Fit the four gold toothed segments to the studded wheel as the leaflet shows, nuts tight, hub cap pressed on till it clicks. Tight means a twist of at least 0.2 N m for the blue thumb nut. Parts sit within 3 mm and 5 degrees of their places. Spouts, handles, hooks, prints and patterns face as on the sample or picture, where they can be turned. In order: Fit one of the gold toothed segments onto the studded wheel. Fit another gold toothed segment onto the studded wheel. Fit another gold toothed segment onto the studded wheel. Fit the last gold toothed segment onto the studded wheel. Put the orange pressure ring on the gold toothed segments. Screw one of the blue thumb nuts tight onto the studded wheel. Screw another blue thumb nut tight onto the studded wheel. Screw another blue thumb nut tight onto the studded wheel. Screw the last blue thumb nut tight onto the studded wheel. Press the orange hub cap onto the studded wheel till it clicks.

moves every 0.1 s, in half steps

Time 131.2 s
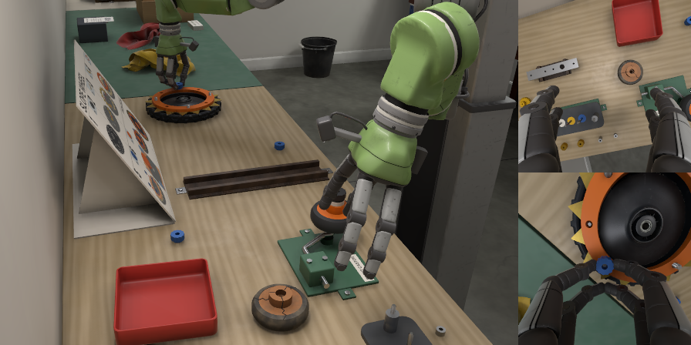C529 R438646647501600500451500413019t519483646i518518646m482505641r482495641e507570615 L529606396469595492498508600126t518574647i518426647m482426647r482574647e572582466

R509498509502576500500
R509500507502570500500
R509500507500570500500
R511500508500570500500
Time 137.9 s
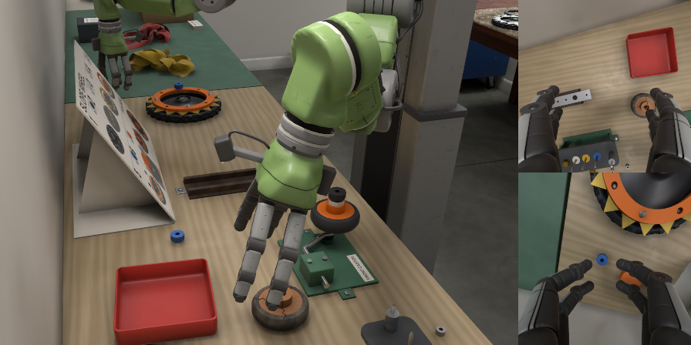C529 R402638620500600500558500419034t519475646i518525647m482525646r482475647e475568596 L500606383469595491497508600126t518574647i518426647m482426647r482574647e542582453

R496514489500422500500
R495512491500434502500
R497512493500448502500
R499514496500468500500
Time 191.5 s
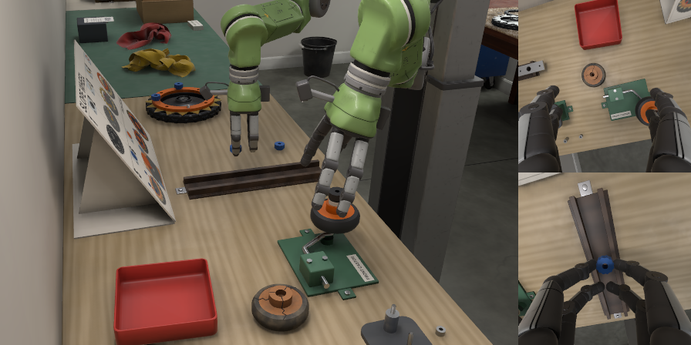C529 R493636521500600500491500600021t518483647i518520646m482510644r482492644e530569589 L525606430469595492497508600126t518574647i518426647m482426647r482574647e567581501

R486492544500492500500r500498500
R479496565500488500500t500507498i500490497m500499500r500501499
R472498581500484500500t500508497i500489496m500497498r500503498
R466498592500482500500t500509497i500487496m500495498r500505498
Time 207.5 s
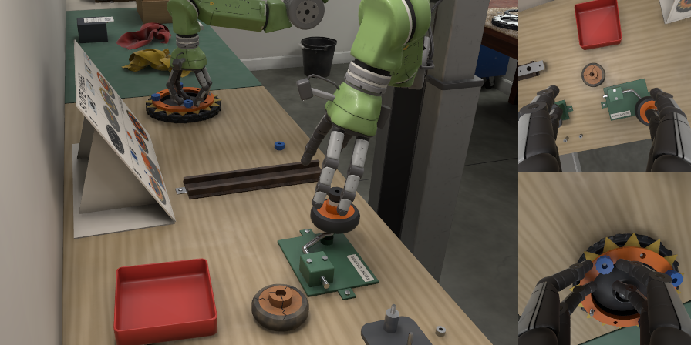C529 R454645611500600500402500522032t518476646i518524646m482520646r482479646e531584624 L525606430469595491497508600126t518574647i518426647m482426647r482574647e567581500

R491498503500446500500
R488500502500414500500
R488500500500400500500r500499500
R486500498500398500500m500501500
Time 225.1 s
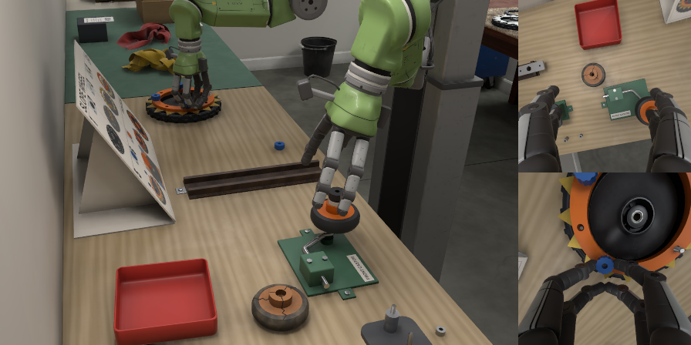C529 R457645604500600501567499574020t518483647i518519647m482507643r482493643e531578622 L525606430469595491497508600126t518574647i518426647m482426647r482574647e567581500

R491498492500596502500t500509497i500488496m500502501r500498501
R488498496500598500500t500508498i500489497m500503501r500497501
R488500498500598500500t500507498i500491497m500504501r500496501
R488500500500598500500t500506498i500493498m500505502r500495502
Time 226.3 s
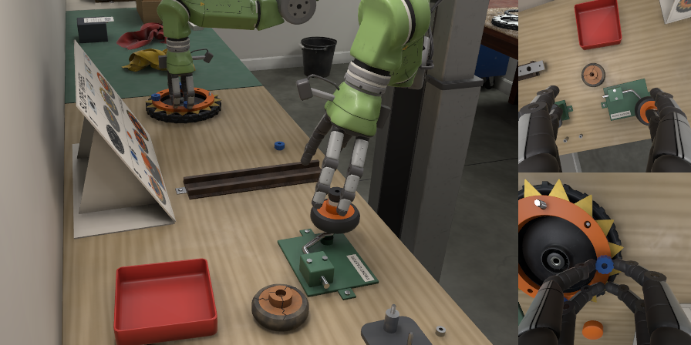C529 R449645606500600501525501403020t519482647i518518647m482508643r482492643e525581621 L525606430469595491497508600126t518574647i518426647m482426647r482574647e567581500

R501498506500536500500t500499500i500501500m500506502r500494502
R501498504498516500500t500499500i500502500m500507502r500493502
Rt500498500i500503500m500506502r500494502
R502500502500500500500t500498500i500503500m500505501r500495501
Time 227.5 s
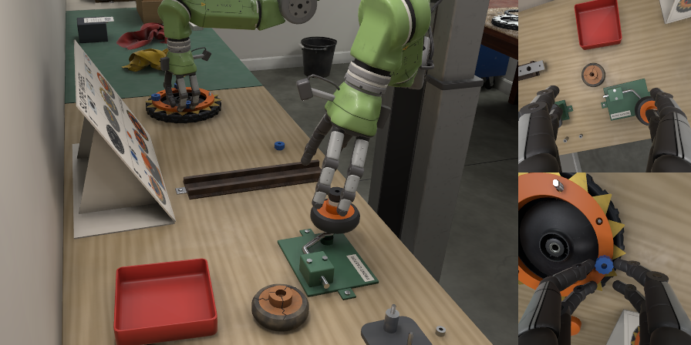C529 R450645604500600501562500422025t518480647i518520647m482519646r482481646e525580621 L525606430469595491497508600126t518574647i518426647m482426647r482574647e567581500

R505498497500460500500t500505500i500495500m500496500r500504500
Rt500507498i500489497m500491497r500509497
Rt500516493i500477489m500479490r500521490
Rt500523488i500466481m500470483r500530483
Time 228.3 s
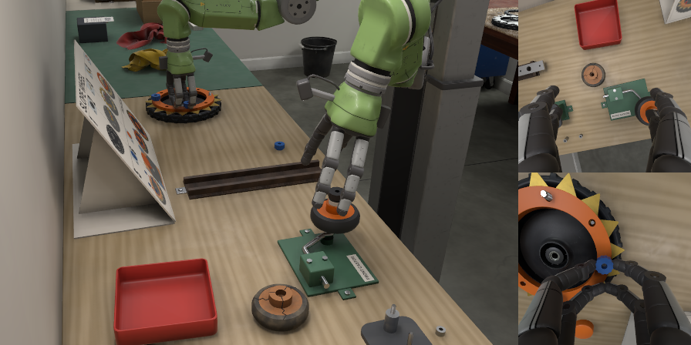C529 R449646606500600500534500406019t518483646i518517646m482505642r482495642e525581621 L525606430469595491497508600126t518574647i518426647m482426647r482574647e567581500

R497498516500592500500
R502500514500582502500
R502500512500574502500
R504500513500570500500
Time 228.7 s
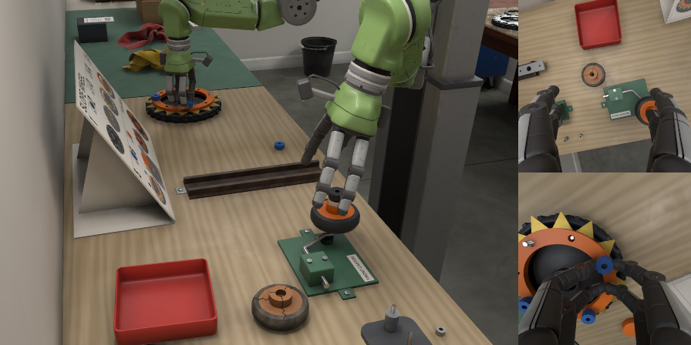C529 R449646608500600500474500403019t518483646i518517646m482505642r482495642e525582622 L526606430469595491497508600126t518574647i518426647m482426647r482574647e567581501

R504500511500570500500
R506502511500570500500
R508502512500570500500
R509500510500570500500
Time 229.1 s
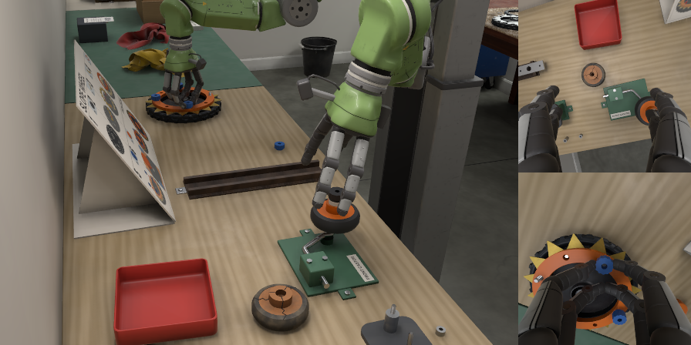C529 R450646610500600500429500429019t518483646i518517646m482505642r482495642e526583623 L525606430469595491497508600126t518574647i518426647m482426647r482574647e567581500

R509502508500568500500
R511502508500570500500
R509500506500560500500
R505502505500532500500
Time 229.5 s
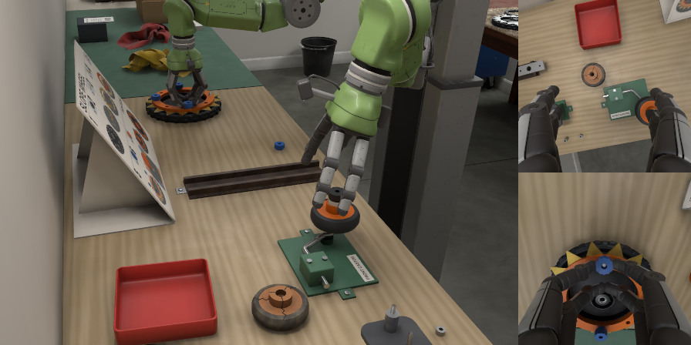C529 R452646611500600500406500467019t517483646i518517646m482505642r482495642e528583623 L526606430469595491497508600126t518574647i518426647m482426647r482574647e567581500

R504502503500510500500
hold
hold
R500498502500490500500t501515494i500478491m500487493r500513493
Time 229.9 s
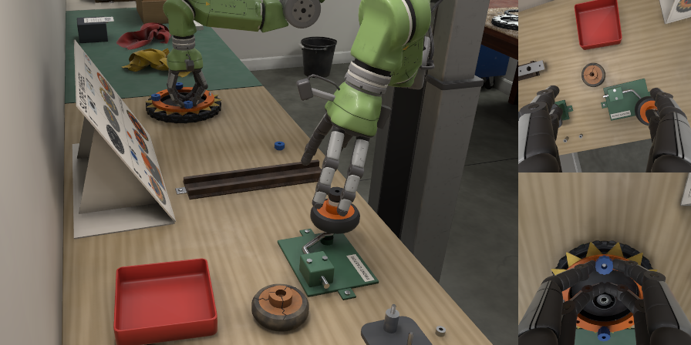C529 R452646611500600500406500467019t517483646i518517646m482505642r482495642e528584623 L525606430469595491497508600126t518574647i518426647m482426647r482574647e567581500

R498498502500480500500t500503499i500496499m500498499r500502499
R500498502500486500500t500499500i500501500m500501500r500499500
Rt500499500i500501500m500501500r500499500
Rt500498500i500501500m500501500r500499500
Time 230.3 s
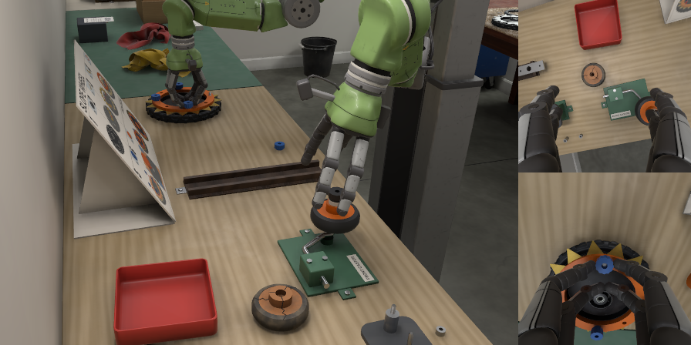C529 R452645611500600500409500459023t517481646i518520647m482507643r482493643e528583623 L525606430469595491497508600126t518574647i518426647m482426647r482574647e567581500

R502496502t500498500i500501500m500502500r500498500
R500486500t501493500i500506500m500511502r500489502
R502472500t501495500i500506499m500514503r500486503
R504456501500498500500t501497500i500504499m500513503r500487503
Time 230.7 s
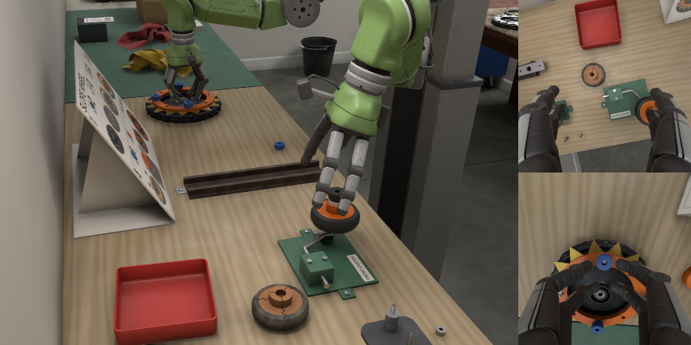C529 R452641611500600500409500459034t518475646i518525646m482517645r482483645e528583623 L525606430469595491497508600126t518574647i518426647m482426647r482574647e567581500

R509448495500490500500i500501500m500509502r500491502
R533460473500466500500m500505501r500495501e521488495
R561482451500438500500m500503501r500497501
R575496440500424500500m500502501
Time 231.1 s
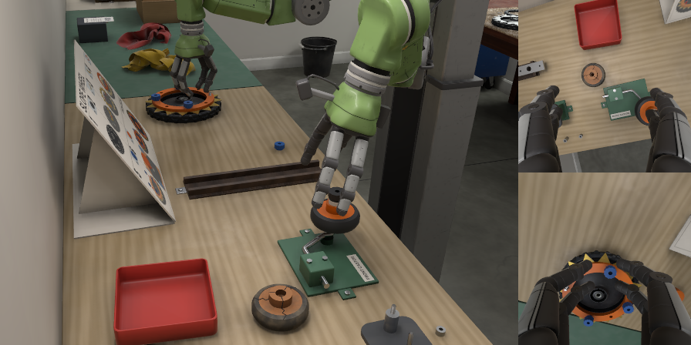C529 R460635604500600500426500432034t518475646i518525647m482524646r482476646e533581623 L525606430469595491497508600126t518574647i518426647m482426647r482574647e567581500

R578500436500420498500
R580502436500418498500r500499500
R578504436498418498500
R578504436498418498500
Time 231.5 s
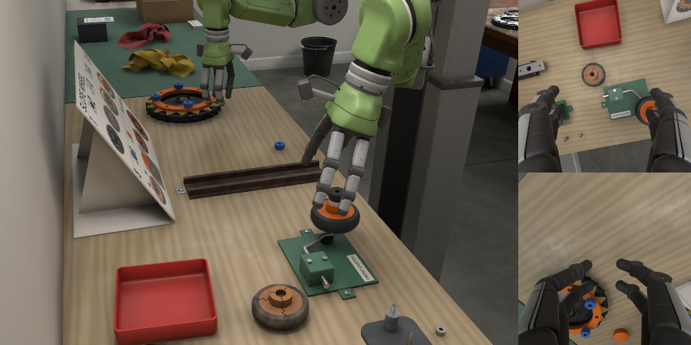C529 R477635589500600501479501402034t518475646i518525647m482525647r482475646e544582624 L526606430469595491497508600126t518574647i518426647m482426647r482574647e567581500

R578502436498420500500
R580502436498420500500
R580502436498418498500
R578504436498418498500
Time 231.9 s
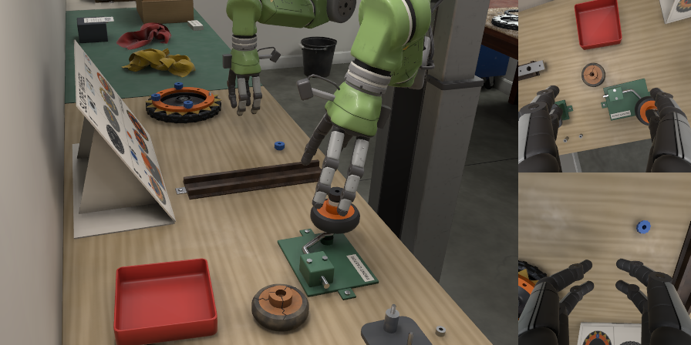C529 R494635575500600501540501408034t518475646i518525647m482525647r482475646e550581627 L526606430469595491497508600126t518574647i518426647m482426647r482574647e567581500

R577506438498420498500
R573512441498422498500
R566520446498428498500
R552526456498440500500
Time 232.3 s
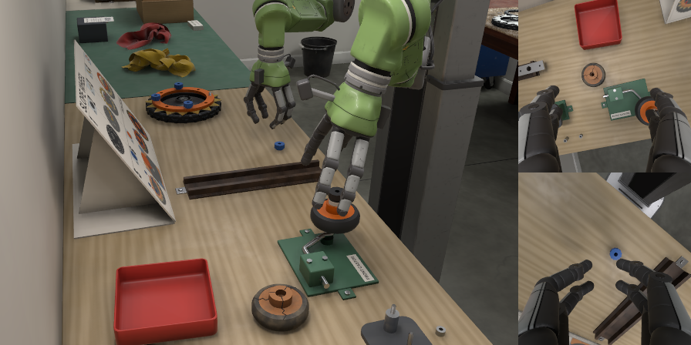C529 R508638563500600501579501439034t518475646i518525647m482525647r482475646e550581627 L525606430469595491497508600126t518574647i518426647m482426647r482574647e567581500

R538530470498454500500
R523530486498472498500
R509524495
R502512500498498500500
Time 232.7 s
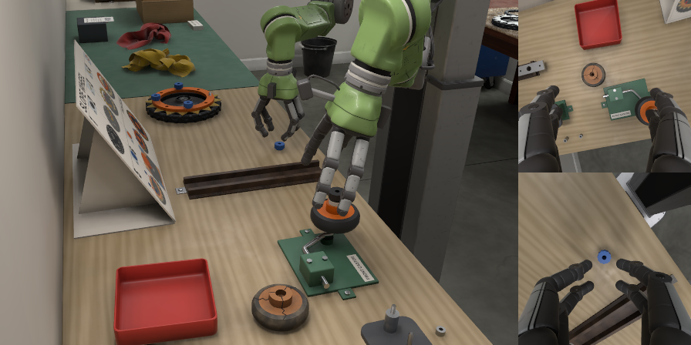C529 R513645559500600501591500459034t518475646i518525647m482525647r482475646e549582626 L525606430469595491497508600126t518574647i518426647m482426647r482574647e567581500

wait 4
R502500502
hold
hold
R502504502500496500500
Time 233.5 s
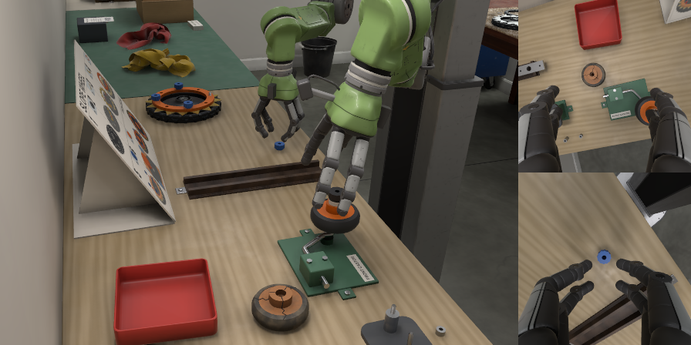C529 R513645559500600500591500459034t518475646i518525647m482525647r482475646e550582627 L525606430469595491497508600126t518574647i518426647m482426647r482574647e567581500

R502510502500490500500
R504518501500484500500
R504524501500482500500
R504528501500486500500
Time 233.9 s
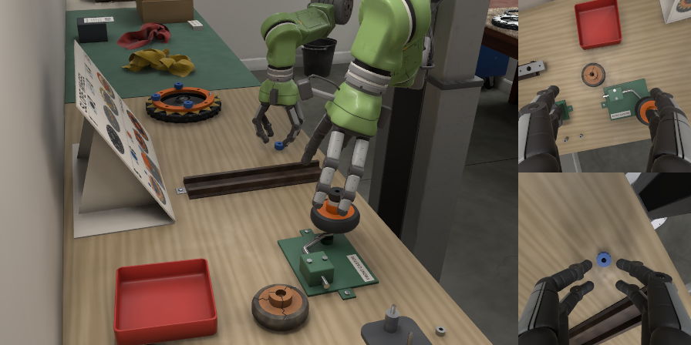C529 R514649559500600501595500469034t518475646i518525647m482525647r482475646e549583626 L525606430469595491497508600126t518574647i518426647m482426647r482574647e567581500

R502530502498492502500
R502526502
R502518502t500502500i500497500m500497500r500502500
R500508502500500500500t500504500i500495500m500495500r500505500
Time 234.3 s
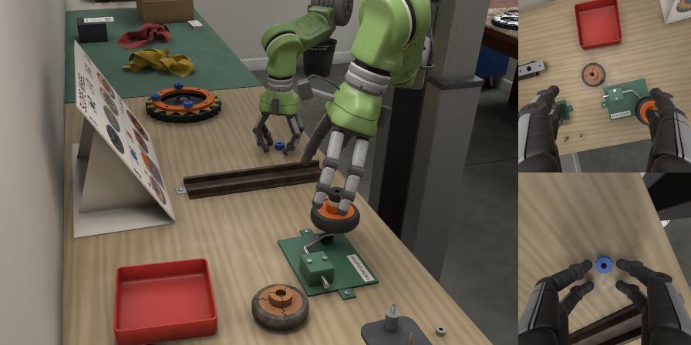C529 R514654558500600500596500472033t518475646i518525647m482524647r482475646e550584627 L525606430469595491497508600126t518574647i518426647m482426647r482574647e567581500

Rt500504500i500495500m500494500
R502498502t500504500i500495500m500494500r500505500
Rt500504500i500495500m500495500r500505500
Rt500504500
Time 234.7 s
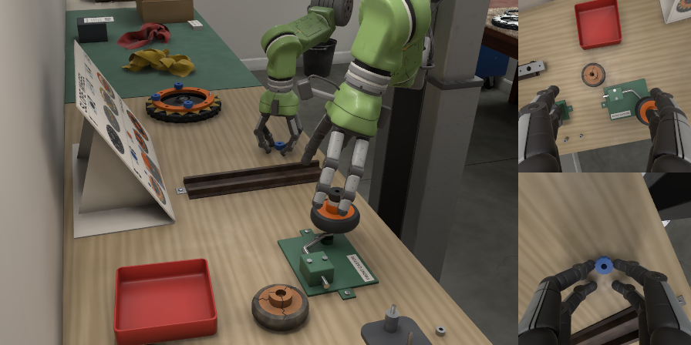C529 R514655558500600500596500472024t518480646i518520647m482518647r482480646e549584626 L525606430469595491497508600126t518574647i518426647m482426647r482574647e567581500

Rt500503499i500493498m500494498r500505498
Rt500512495i500480492m500481492r500517493
Rt500521490i500468483m500471484r500528485
Rt500524489i500467482m500472484r500527485
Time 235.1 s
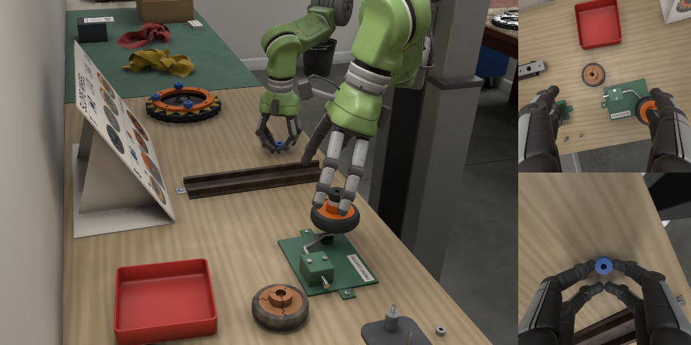C529 R514655559500600500596500472019t518482646i518517646m482504642r482493642e549584626 L525606430469595491497508600126t518574647i518426647m482426647r482574647e567581500

Rt500524489i500466482m500479488r500521488
R500490502i500468483m500481489r500520489
R500482502t500523490i500468484m500481490r500519490
R502474502t500522490i500469484m500482490
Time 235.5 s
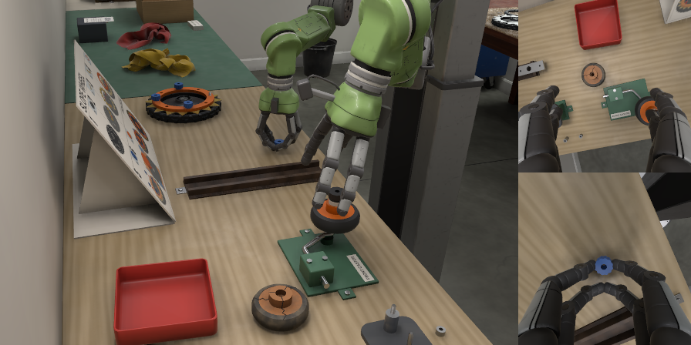C529 R514653558500600500596500472019t518482646i518517646m482504642r482494642e550584627 L525606430469595491497508600126t518574647i518426647m482426647r482574647e567581500

R502470502t500521491i500470485m500483491r500518491
R502470502i500471486m500484491r500517492
R502472502t501520492i500472487m500485492r500516492
R502482502t501519492i500473487m500486492r500515492
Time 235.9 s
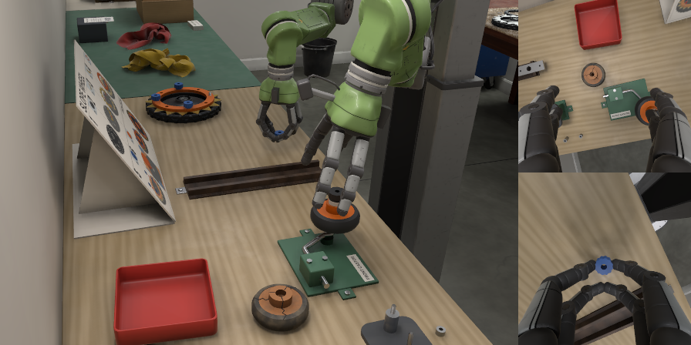C529 R514646559500600500596500472019t518482646i518517646m482504642r482493642e550583627 L525606430469595491497508600126t518574647i518426647m482426647r482574647e567581500

Rt500518492i500474488m500487493r500514493
Rt500517493i500475489m500488494r500513494
Ri500476490m500489495r500512495
R499498504500498500500t500516494i500477491r500511495
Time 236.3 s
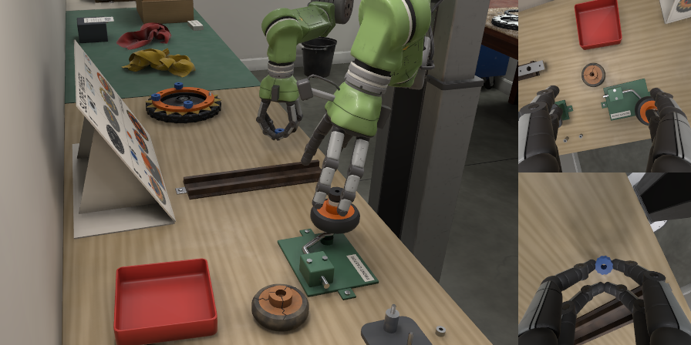C529 R514646558500600500596500472019t519482646i518517646m482504642r482493643e550582627 L525606430469595491497508600126t518574647i518426647m482426647r482574647e567581500

R494488511500494500500i500478491m500490495r500510495
R488478520500490500500t500514494i500478491m500491495
R476466534500484500500t500513495i500480492m500492496r500508496
R465458551500478500500t500512496i500481493m500494497r500506497
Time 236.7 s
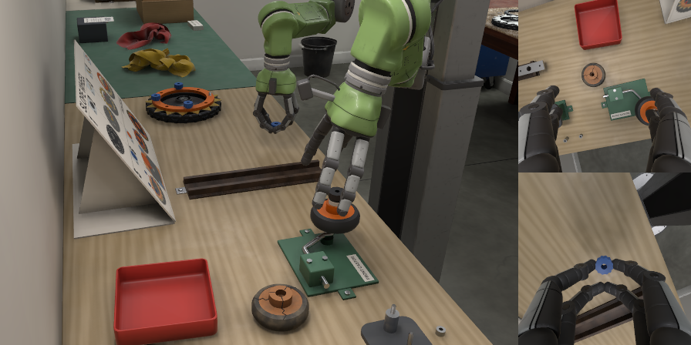C529 R511641562500600500598500480020t518482646i518517647m482505643r482493643e551581628 L525606430469595491497508600126t518574647i518426647m482426647r482574647e567581500

R452464567500472500500i500482493
R445476576500468500500m500495498r500505498
R442488580502468500500t500511496i500484494
R440496581502470502500i500485494m500496498r500504498
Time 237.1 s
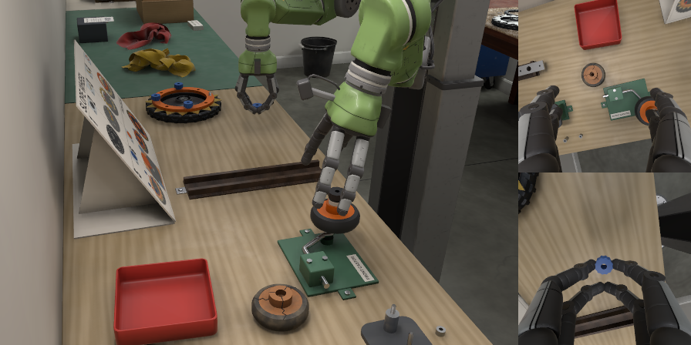C529 R501636576501600499600499499020t518482647i518517647m482505643r482493643e554579631 L525606430469595491497508600126t518574647i518426647m482426647r482574647e567581500

R439500583502470502500t500510497i500486495m500497499r500503499
R441500585502470500500m500498499r500502499e502486490
R439500583502470502500t500509496i500487495
R439500583502470502500t500509497i500488496m500499500r500501500
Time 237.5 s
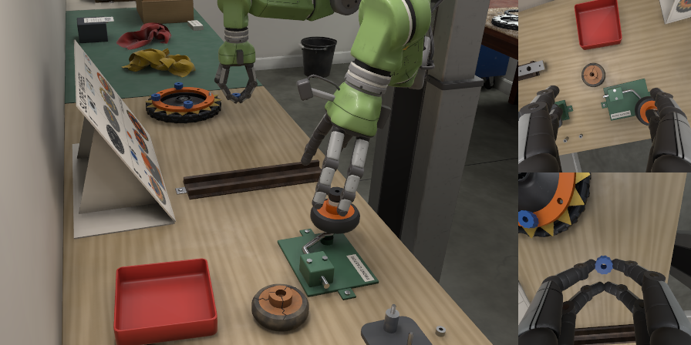C529 R486636595501600500597500524020t518481647i518517647m482505643r482492643e555576629 L525606430469595491497508600126t518574647i518426647m482426647r482574647e567581500

R439500583502470502500t500508497i501490497m500501500r500500501
R439500583502470502500t500509497i501488496m500499499r500502499
R444500580502472500500m500498499
R455498576502476500500i501488496m500498499r500502499
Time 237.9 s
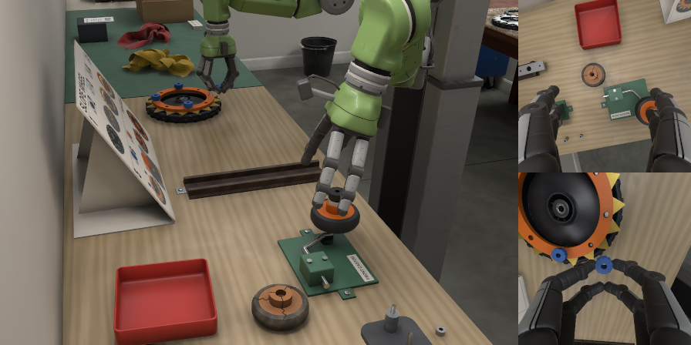C529 R473636613501600500589500545020t518481647i518518647m482506643r482492643e549575626 L525606430469595491497508600126t518574647i518426647m482426647r482574647e567581500

R474494569502486502500
R494496558502494502500i501487495m500497499r500502499
R504506537
R505512519
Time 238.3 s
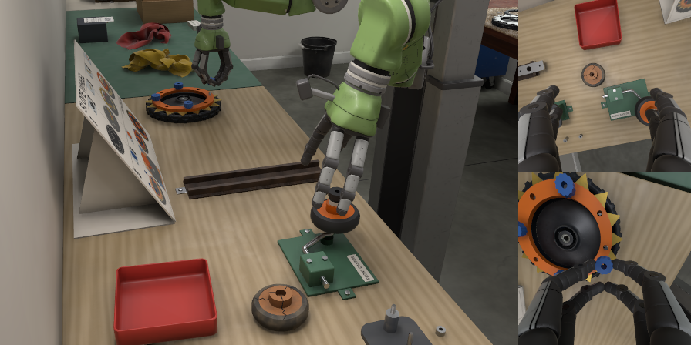C529 R470636624500600500586500551020t518481647i518518647m482506643r482492643e547575627 L525606430469595491497508600126t518574647i518426647m482426647r482574647e567581500

hold
R500504502
hold
hold
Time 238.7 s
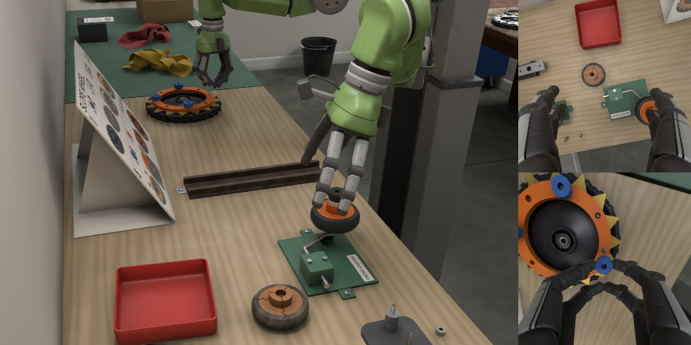C529 R470637625500600500586500551020t518481647i518518647m482506643r482492643e547575627 L525606430469595491497508600126t518574647i518426647m482426647r482574647e567581500

hold
hold
hold
hold
hold
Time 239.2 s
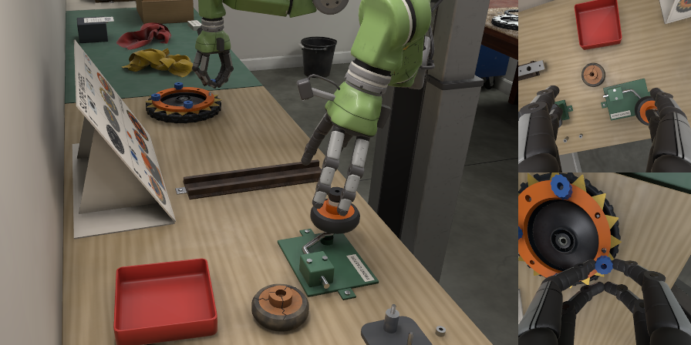C529 R470637625500600500586500551020t518481647i518518647m482506643r482492643e547575627 L526606430469595491497508600126t518574647i518426647m482426647r482574647e567581500

R501502504500494500500
R501504506498488500500
R500508510498480500500
R500512512500474500500i501487496
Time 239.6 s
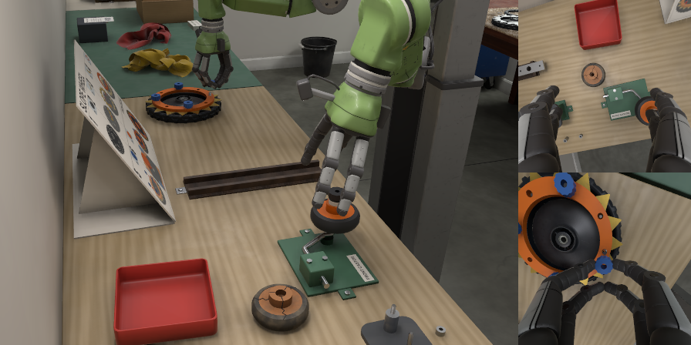C529 R470638626500600500583500556020t518481647i518518647m482506643r482492643e547575627 L525606430469595491497508600126t518574647i518426647m482426647r482574647e567581500

R502514512500472500500i501487496
R502514512500474500500i501487496
R500512510500480500500i501487495m500498499
R501510506500488500500i501487495
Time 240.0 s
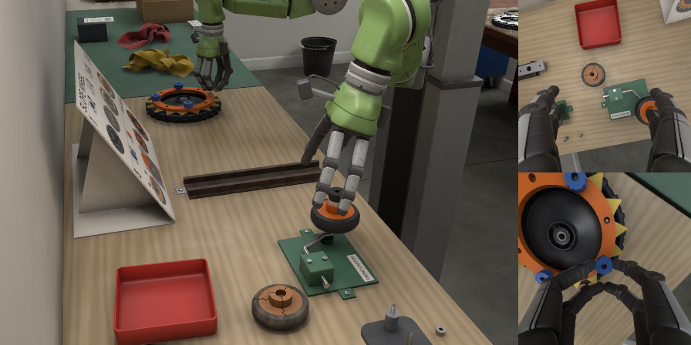C529 R470641628500600500570500571020t518481647i518518647m482506643r482492643e547576627 L525606430469595491497508600126t518574647i518426647m482426647r482574647e567581500

R501510504i501488495r500502499
R502512502i501488496
R502512502i501488496
R502510502i502487496
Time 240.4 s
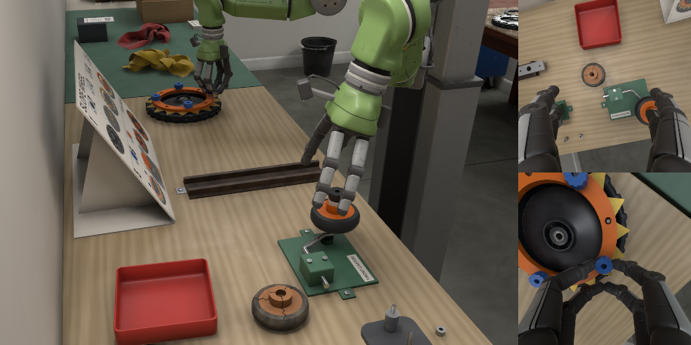C529 R470644629501600500568500574020t518481647i518518647m482506643r482492643e546576627 L525606430469595491497508600126t518574647i518426647m482426647r482574647e567581500

R502506502t500510496i502487495m500497499r500503499
Ri502487496
Ri502487496
Rt500511496i502486495m500496498r500504498
R502504502500506500500t500512496i502484494m500495498r500505498
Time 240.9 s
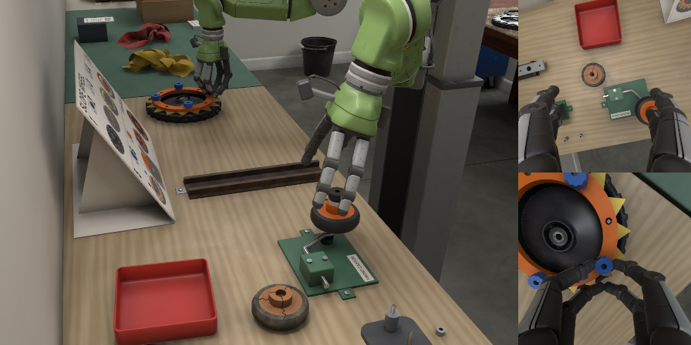C529 R470644628500600500568500574020t518482646i518518647m482505643r482492643e546576627 L526606430469595491497508600126t518574647i518426647m482426647r482574647e567581500

R496504497500542500500i502484494
R493502495500582500500i502484494
R488502496498602500500i502484494
R486504498498606500500t500511496i502485495m500496498
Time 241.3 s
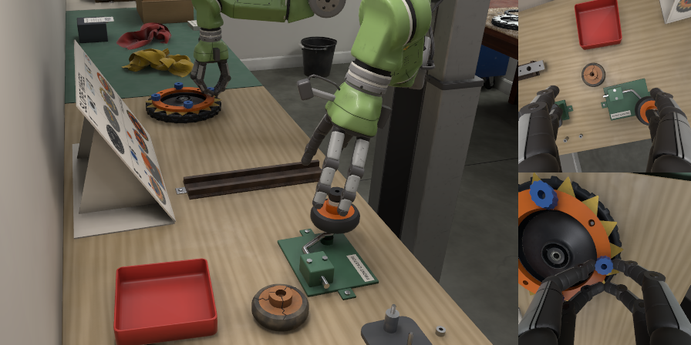C529 R468645627500600500595500532020t518482646i518517647m482505643r482492643e545578627 L526606430469595491497508600126t518574647i518426647m482426647r482574647e567581500

R486502502500606498500i502486495m500497498r500504498
R485502504500608498500t500510496i502486495
R487504508500606500500t500509497i502486496m500498499r500503499
R488502510500606500500i502485495m500497499
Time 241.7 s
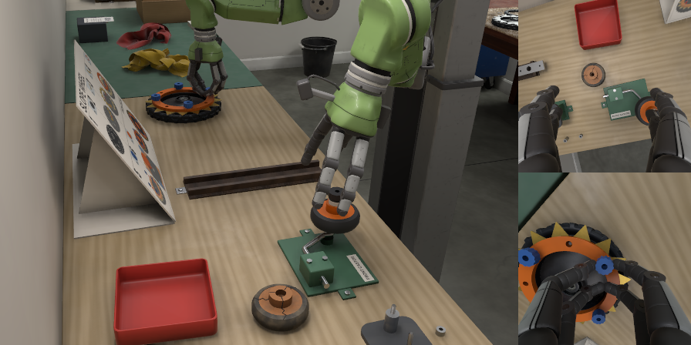C529 R464645628500600500589500455020t518482646i518518647m482505643r482493643e541579627 L525606430469595491497508600126t518574647i518426647m482426647r482574647e567581500

R490502512500606500500t500511496i502482494m500494498r500506498
R491504515500608500500i502482493
R495502517500606502500i502484494m500495498r500505498
R497502518500606502500t500510496i502485494m500497498r500504498
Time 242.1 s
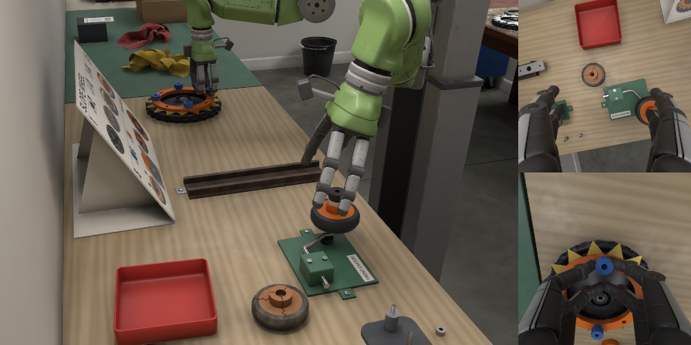C529 R462645630500600500531500405020t518482646i518518647m482505643r482493643e539581627 L526606430469595491497508600126t518574647i518426647m482426647r482574647e567581500

R501504518500606500500i502486495r500503498
R503502519500606500500t500509497i502487496m500498499r500502499
R507502517500606500500t500510496i502485495m500496498r500504498
R509502518500606500500t500512495i502481493m500493497r500507497
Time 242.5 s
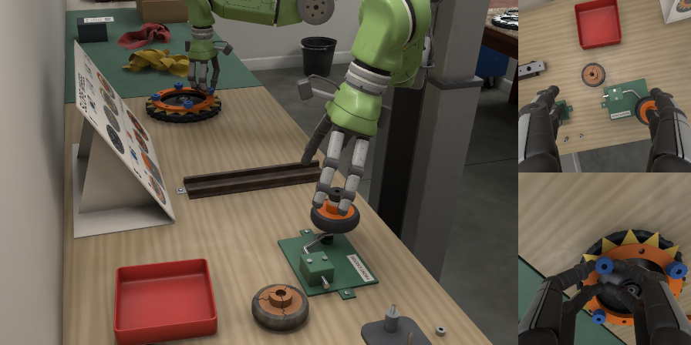C529 R463645633500600500455500411020t518482646i518518647m482505643r482492643e539583627 L525606430469595491497508600126t518574647i518426647m482426647r482574647e567581500

R512502514500606500500t500513495i502481492m500492496
R514502513500606500500i502480492r500508496
R516502511500606500500i502480492
R517502507500606500500i502480492
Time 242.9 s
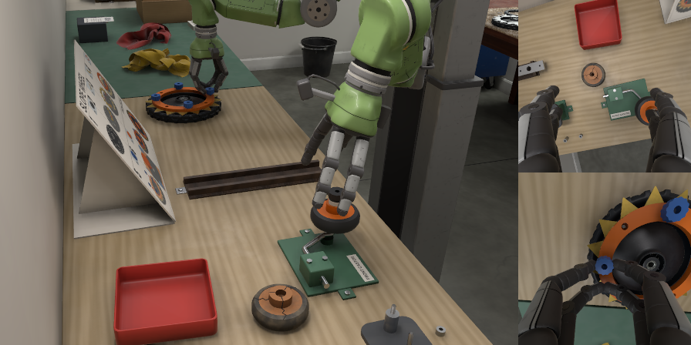C529 R465645636500600500405500469020t518482646i518518646m482505643r482493643e541584627 L525606430469595491497508600126t518574647i518426647m482426647r482574647e567581500

R517502505500606500500i501480492m500492496r500508496
R516502503500602498500t500510496i501485494m500494497r500506497
R512502500500574498500t500504499i500495499m500498499r500502499
R508502501502542500500t500499500i500501500m500501500r500499500
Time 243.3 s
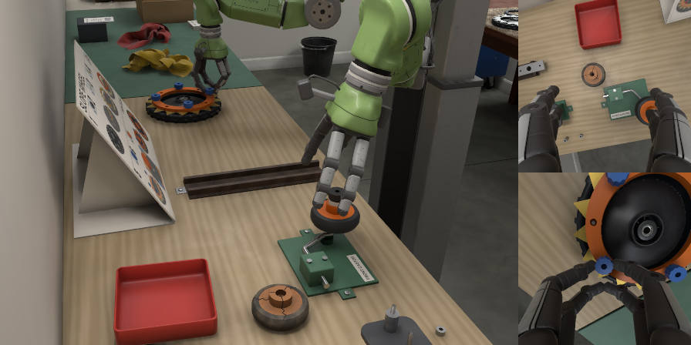C529 R468645635500600499407501537020t518482646i518518646m482505643r482493643e544585627 L526606430469595491497508600126t518574647i518426647m482426647r482574647e567581500

R506502503500520500500t500499500m500501500r500499500
R504502503500506500500t500498500i500502500m500502500r500498500
Rt500498500i500502500m500502500r500498500
Rt500495500i500505500m500507501r500493501
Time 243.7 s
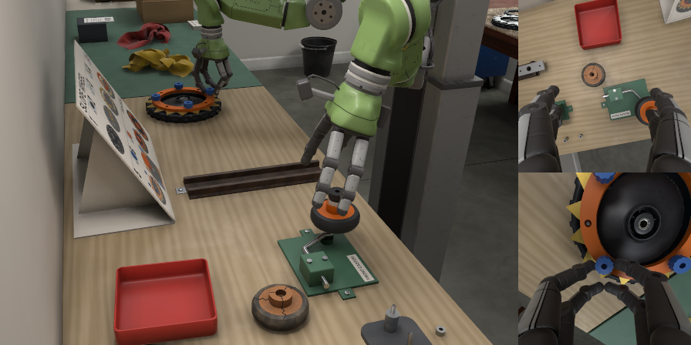C529 R468645635500600500411500545025t518479646i518520647m482507643r482491643e545585627 L525606430469595491497508600126t518574647i518426647m482426647r482574647e567581500

Rt500496500m500513502r500489502
Rt501499500i500502500m500513503r500489503
R500498502500488500500m500510502r500492502
R493496503500450500500m500506502r500495502
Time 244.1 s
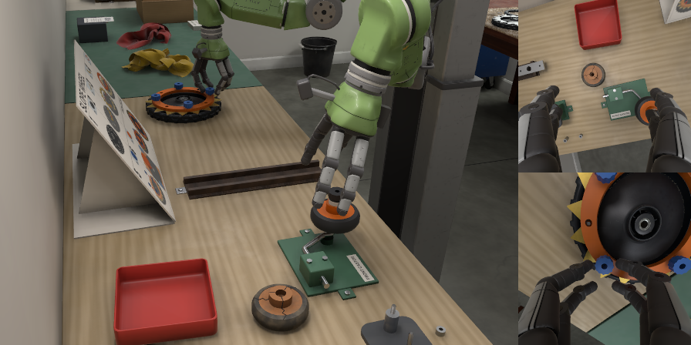C529 R468645636500600500409500542031t518477646i518524647m482520645r482480646e545585627 L525606430469595491497508600126t518574647i518426647m482426647r482574647e567581500

R487494504500414500500
R485496504500400500500m500502501
R486498502498400500500r500499500e486486502
R488500498498398500500m500501500
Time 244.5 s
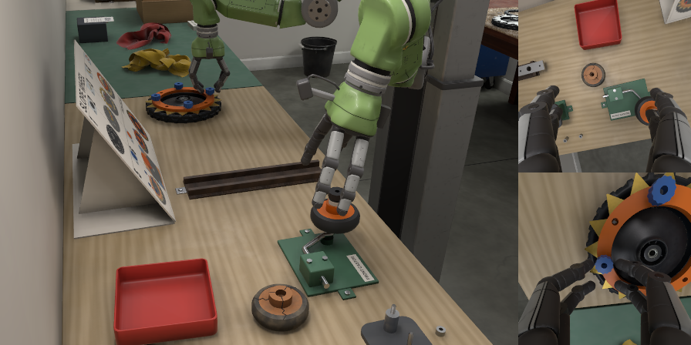C529 R465644636501600500403501474031t519477646i518523647m482523647r482477647e541584628 L525606430469595491497508600126t518574647i518426647m482426647r482574647e567581500

R489498494500398500500
R489498490500400502500
R491498490500398502500
R496502489500398500500
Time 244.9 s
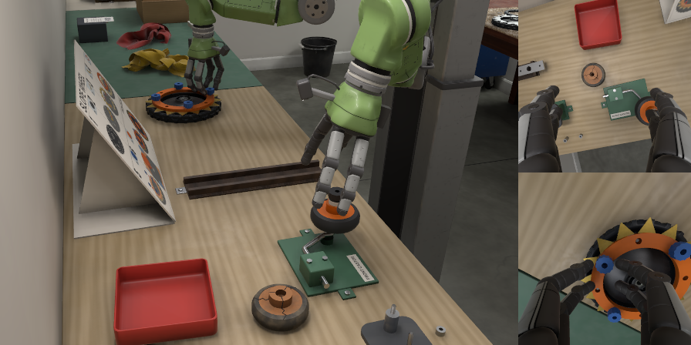C529 R463644634500600500449500414031t519477646i518523647m482523647r482477647e539582627 L525606430469595491497508600126t518574647i518426647m482426647r482574647e567581500

R496500487498400500500
R498500486498400500500
R502498486500398502500
R506498487500398502500
